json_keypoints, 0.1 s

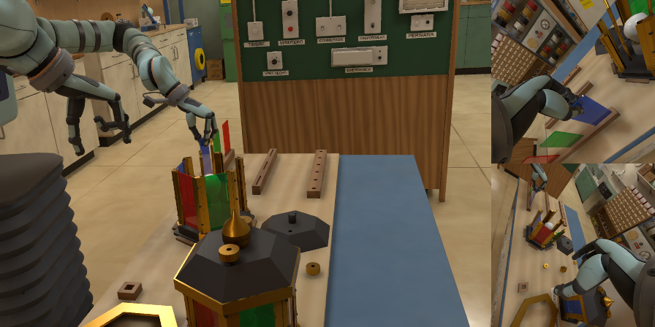R 409 -249 289, 0 0 -100, 80 60 0, 40, tips 13 3 104, 13 75 105, 5 37 62. L 492 195 140, 5 -1 -100, -98 18 -5, 0, tips 13 -32 105, 20 -42 106, 4 -43 105. Base. Camera 665 -912 491, -6 93 -35, 100 4 -8
{"right": {"points": [409.2, -248.9, 409.3, 385.2, -266.9, 289.3, 433.3, -230.7, 289.3], "thumb": [12.6, 3.2, 104.3], "index": [13.0, 75.3, 105.3], "middle": [5.2, 36.7, 62.0]}, "left": {"points": [485.4, 196.5, 259.4, 481.9, 197.2, 139.1, 501.5, 193.6, 140.1], "thumb": [13.3, -31.8, 104.5], "index": [19.9, -42.1, 105.5], "middle": [4.1, -43.0, 105.2]}, "base": [0.0, 0.0, 0.000]}

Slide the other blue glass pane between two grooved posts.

{"right": {"points": [409.0, -249.0, 409.3, 384.9, -267.0, 289.3, 433.2, -230.7, 289.4], "thumb": [12.5, 3.1, 105.0], "index": [13.0, 75.1, 105.3], "middle": [5.2, 36.7, 62.1]}, "left": {"points": [485.6, 196.4, 284.0, 481.9, 197.0, 163.6, 501.6, 193.4, 164.7], "thumb": [13.8, -45.6, 99.6], "index": [17.2, -32.6, 101.5], "middle": [4.2, -38.4, 103.0]}}
